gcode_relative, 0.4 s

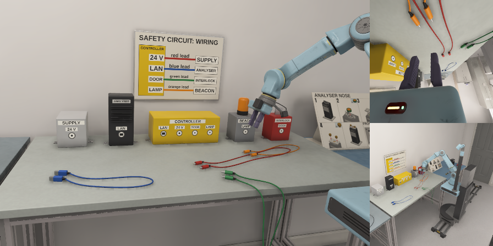R 527 281 952, -5 38 -92, -99 -10 1, 26. Base. Camera -461 850 1230, 93 -26 -25, -26 -96 6

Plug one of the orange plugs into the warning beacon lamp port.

G91 G1 X18.8 Y2.3 Z-46.9 A2.4 B0.2 C11.0 S26.2
